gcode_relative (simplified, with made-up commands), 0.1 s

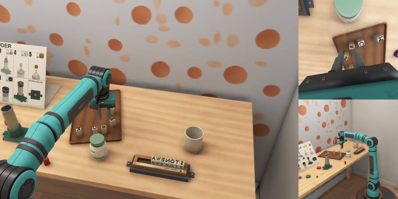R 482 -450 124, -1 0 -100, 39 92 0, 30. Camera -549 -185 1118, 69 -33 -65, -44 -90 -1

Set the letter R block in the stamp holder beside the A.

G91 G1 X1.4 Y1.6 Z-10.9
